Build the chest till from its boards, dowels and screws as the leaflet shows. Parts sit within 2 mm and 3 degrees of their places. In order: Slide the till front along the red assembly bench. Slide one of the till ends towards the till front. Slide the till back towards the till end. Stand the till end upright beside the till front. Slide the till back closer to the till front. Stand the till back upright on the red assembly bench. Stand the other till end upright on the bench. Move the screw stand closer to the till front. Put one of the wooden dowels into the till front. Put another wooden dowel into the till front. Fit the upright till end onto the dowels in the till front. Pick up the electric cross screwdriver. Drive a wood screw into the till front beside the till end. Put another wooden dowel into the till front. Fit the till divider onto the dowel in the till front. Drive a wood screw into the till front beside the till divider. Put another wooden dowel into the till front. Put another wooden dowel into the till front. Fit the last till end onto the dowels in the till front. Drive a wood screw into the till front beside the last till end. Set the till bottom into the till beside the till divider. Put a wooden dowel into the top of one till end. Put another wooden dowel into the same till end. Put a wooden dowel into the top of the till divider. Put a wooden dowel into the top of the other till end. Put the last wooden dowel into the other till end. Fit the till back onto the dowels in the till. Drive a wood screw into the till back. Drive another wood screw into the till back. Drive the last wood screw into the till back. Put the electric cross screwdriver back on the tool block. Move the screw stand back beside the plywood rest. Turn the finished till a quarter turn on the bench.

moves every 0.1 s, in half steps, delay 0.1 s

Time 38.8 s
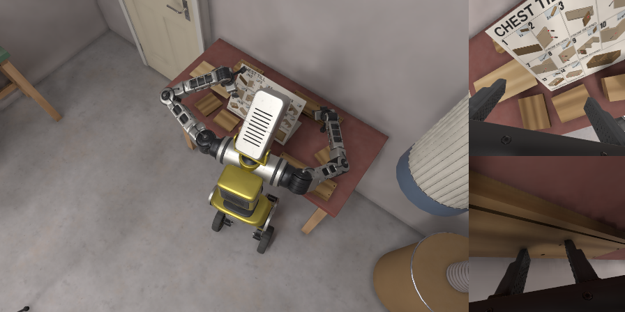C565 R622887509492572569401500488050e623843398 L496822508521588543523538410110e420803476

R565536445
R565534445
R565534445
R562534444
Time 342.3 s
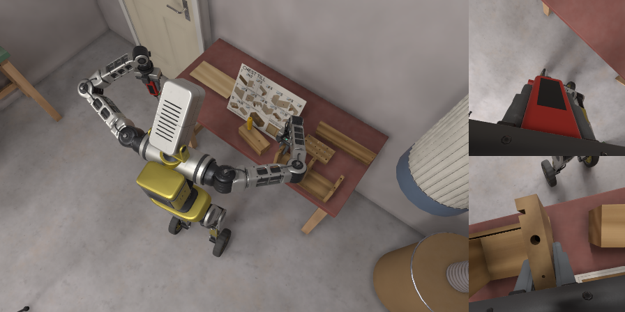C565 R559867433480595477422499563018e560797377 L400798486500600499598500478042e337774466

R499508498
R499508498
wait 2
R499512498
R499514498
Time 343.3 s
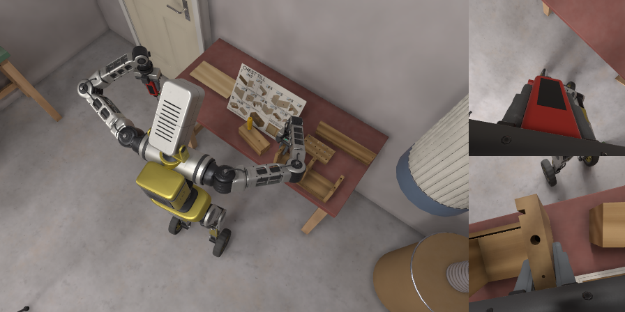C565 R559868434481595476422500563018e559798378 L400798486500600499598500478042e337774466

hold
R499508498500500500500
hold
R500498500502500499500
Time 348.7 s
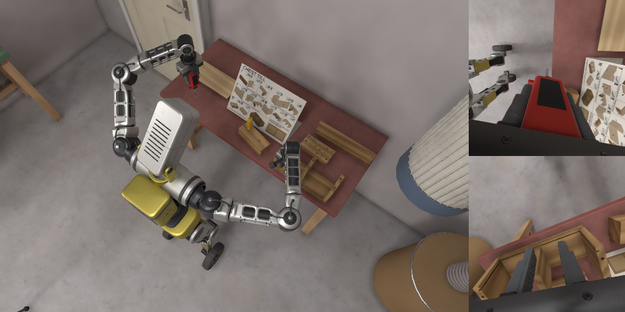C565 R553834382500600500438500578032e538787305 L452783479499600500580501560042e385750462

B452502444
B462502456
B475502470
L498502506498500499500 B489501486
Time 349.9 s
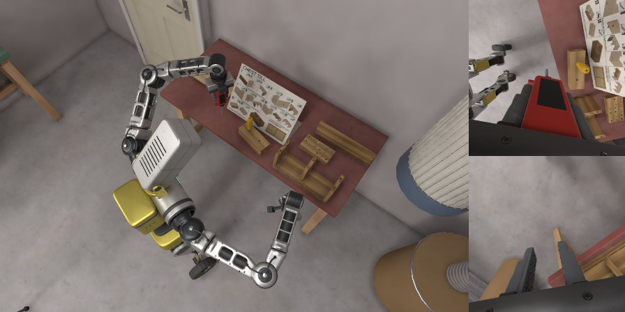C565 R558834337500600500464500593032e526787273 L491783461500600500595500532042e428750469

R501500498 B563497443
L501498498 B565496441
B566496441
B565496442
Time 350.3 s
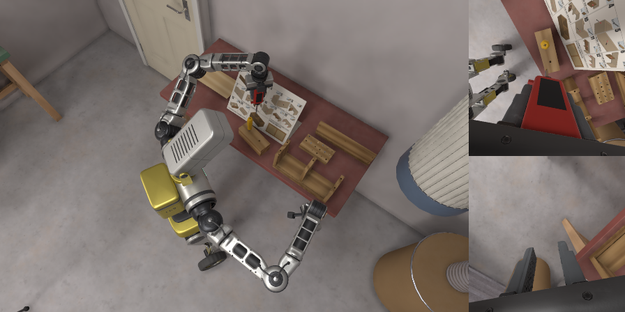C565 R576834328500600500479500598032e533787270 L529783461499600500598501517042e462750477

B563497443
B559497447
R498500500 B554497452
B548498457
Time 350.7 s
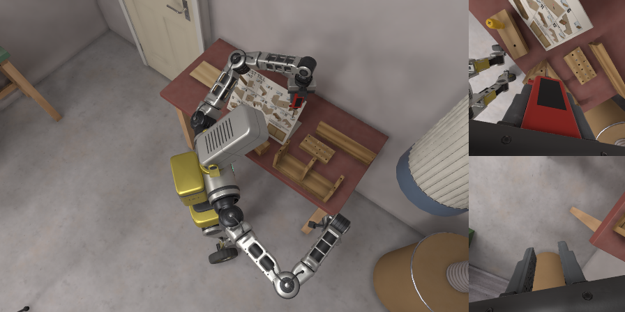C565 R596834313500600500499500600032e544787264 L576783452499600500600501498042e518750481

B540499463
B532499471
R498498502 B522500480
L496496500 B512500489
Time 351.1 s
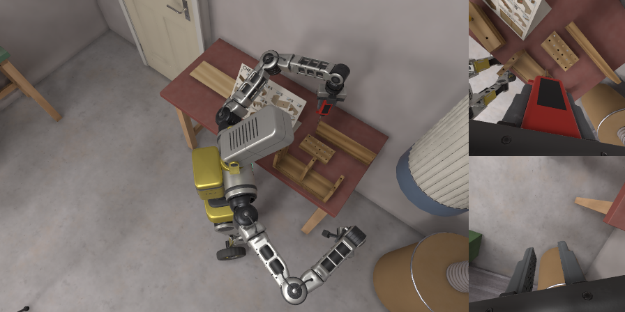C565 R606834304500600500509500600032e548787261 L600783444499600500599501487042e542750479

R498498502 L494496502
L494496502
hold
hold
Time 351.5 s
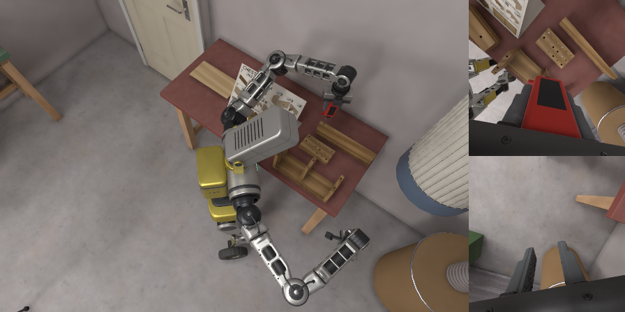C565 R606834303500600500510500599032e548787261 L602783443499600500599501486042e543750480

hold
L500498500
hold
hold
L506518500
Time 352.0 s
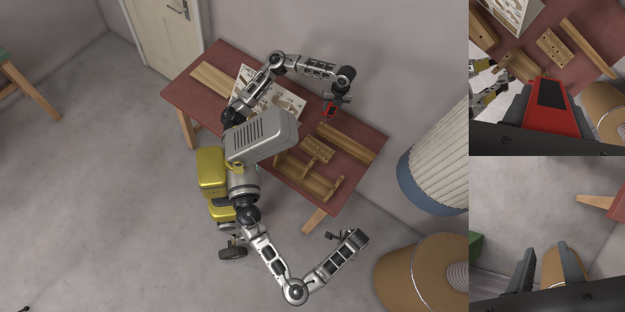C565 R606834303500600500510500599032e548787261 L602783443500600500599500486042e543750480

L512542498
L522572501
L530596501
L532610497e522542503
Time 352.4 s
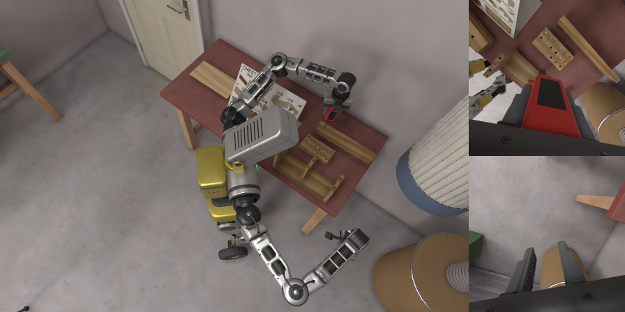C565 R606834303500600500510500599032e548787261 L606796443499600500599501486042e545754481

L532614495e522542499
L532618493e524546495
L532618493e528550489
L532610497e528550485
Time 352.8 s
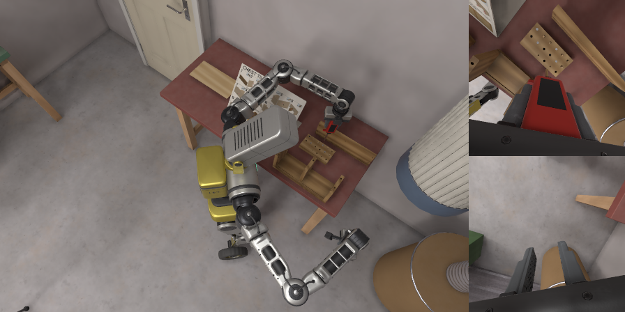C565 R606834303500600500510500599032e548787261 L613822442499600500599501486042e551765480

L532596499e529548481
L526570499e521534483
L516542496500502498500
L508518498
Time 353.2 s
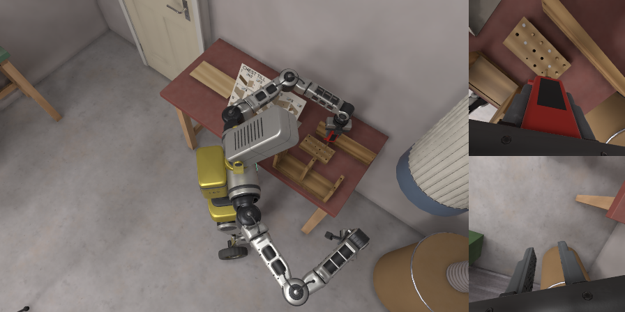C565 R607834303500600500510500599032e548787261 L619842442499600500599501486042e557776476

L502506498
hold
hold
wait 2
L502506500
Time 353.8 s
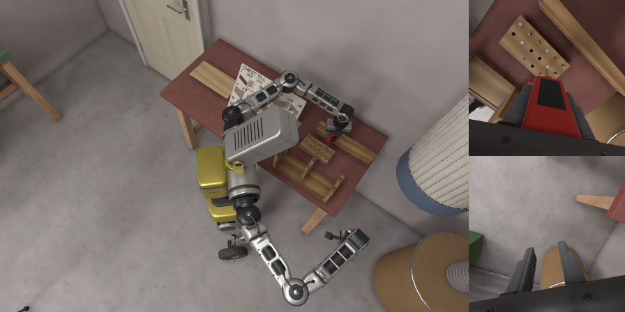C565 R606834303500600500510500599032e548787261 L620843441500600500599500485042e557776476

L502516500
L502522500
L502520498
L502516498
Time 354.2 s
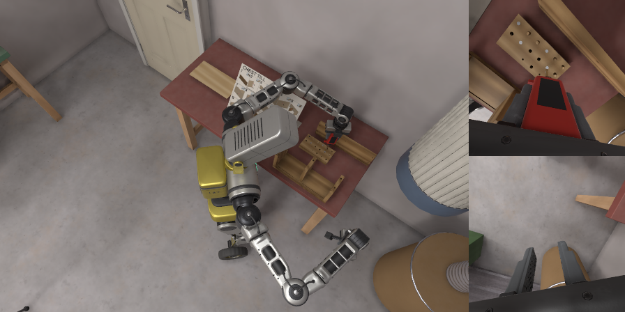C565 R606834303500600500510500599032e548787261 L620847441500600500599500485042e558779475

L502514500
L500510500
L498508500
hold
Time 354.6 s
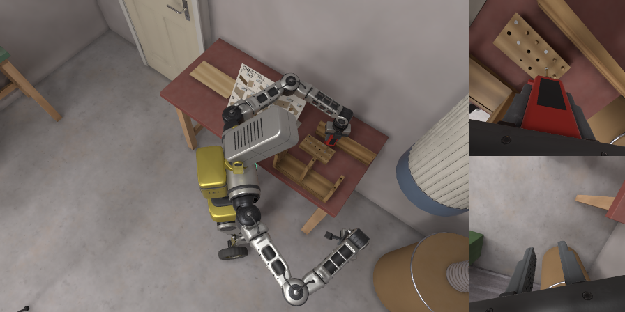C565 R606834303500600500510500599032e548787261 L621850441500600500599500486042e558780475

L500506502
L498506502
L496504500
L498502498
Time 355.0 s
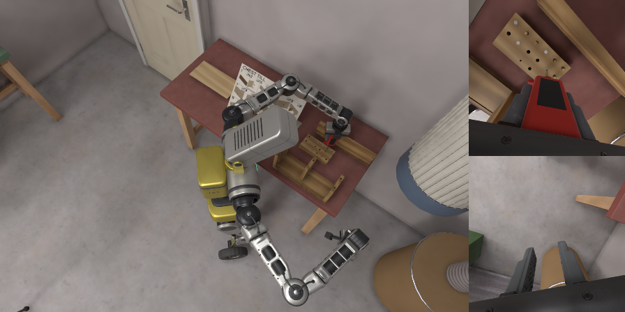C565 R606834303500600500510500599032e548787261 L620850441500600500599500485042e558780475

L502502498
hold
L502502500
L502502502500500500500
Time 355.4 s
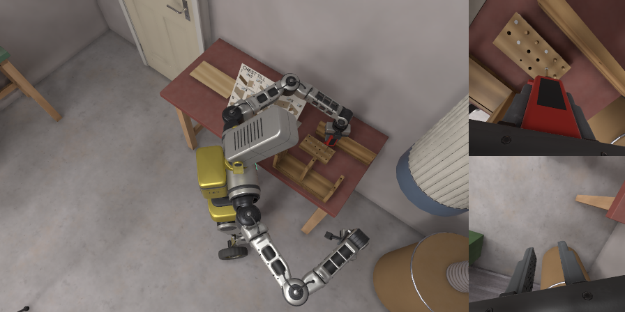C565 R606834303500600500510500599032e548787261 L621850441500600500599500486042e558780475

hold
L498500500
L498498500
L500490500
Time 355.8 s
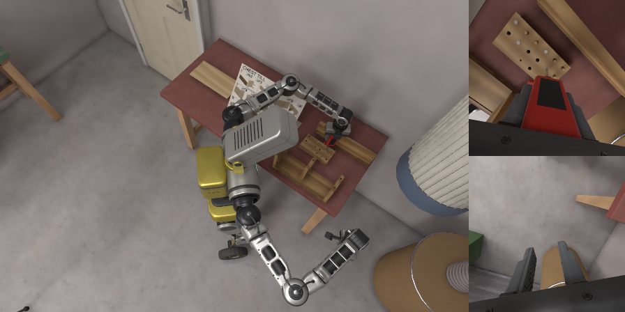C565 R606834303500600500510500599032e548787261 L621850441500600500599500486042e558780475

L500480500
L500468500
L500466498
L500468498
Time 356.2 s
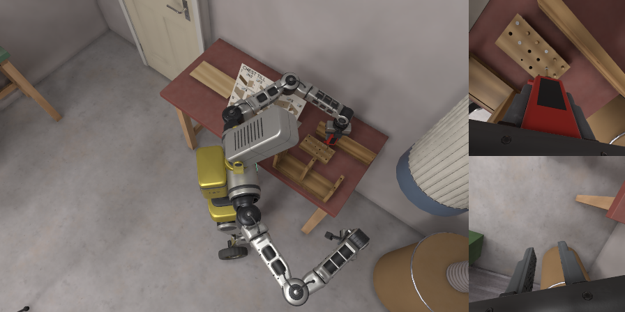C565 R606834303500600500510500599032e548787261 L620846441500600500599500486042e558778475

L500470500e500482498
L500478500e500486498
L500488500e498492500
hold
